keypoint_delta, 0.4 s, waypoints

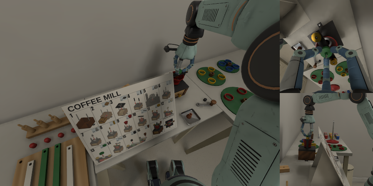R 213 375 449, 0 100 0, 59 0 80, 27, tips 0 -22 146, 18 10 146, -19 11 146. Camera 557, 0 79 61, 100 0 0

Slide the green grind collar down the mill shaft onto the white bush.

R500500500497501496503501504t500497500i503502500m497502500
